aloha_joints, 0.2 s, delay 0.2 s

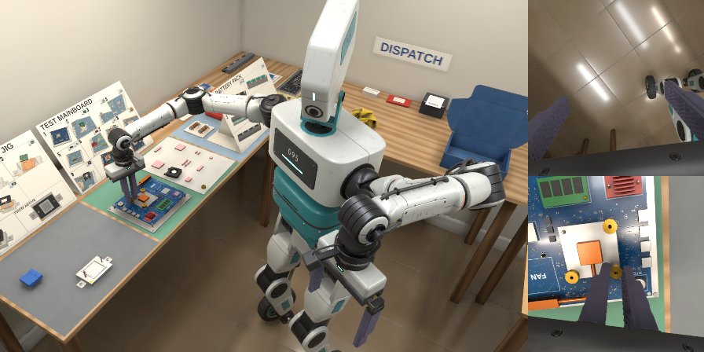R joints 73 60 -82 71 -96 81 88, 512 -462 54, 0 0 -100, 97 23 0, 16. L joints 1 134 7 91 135 -96 6, 362 447 415, 0 0 -100, 0 -100 0, 128. Torso joints 386. Base. Camera 767 748 1146, -44 -63 -64, -84 54 5
[0.024, 2.345, 0.124, 1.583, 2.351, -1.674, 0.098, 1.00, 1.278, 1.041, -1.434, 1.238, -1.677, 1.411, 1.539, 0.12, 0.386, 0.000, 0.000, 0.000]

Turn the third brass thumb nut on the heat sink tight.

[0.024, 2.345, 0.125, 1.583, 2.352, -1.674, 0.098, 1.00, 1.251, 1.038, -1.393, 1.234, -1.690, 1.424, 2.435, 0.00, 0.385, 0.000, 0.000, 0.000]
